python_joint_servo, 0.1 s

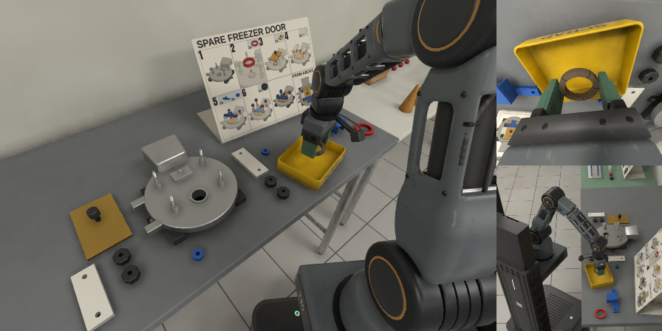R joints 88 19 114 0 46 -45, 73 -406 68, 0 0 -100, 69 73 0, 59. Torso joints 456. Base. Camera 311 108 529, -8 -70 -71, -100 9 2
arm.servo_j([1.538, 0.338, 1.997, 0.000, 0.803, -0.780])
arm.gripper.move(0.059)
torso.move(0.456)
base.move(0.000, 0.000, 0.000)

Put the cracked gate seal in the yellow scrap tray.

arm.servo_j([1.537, 0.347, 2.002, 0.000, 0.789, -0.780])
arm.gripper.move(0.049)
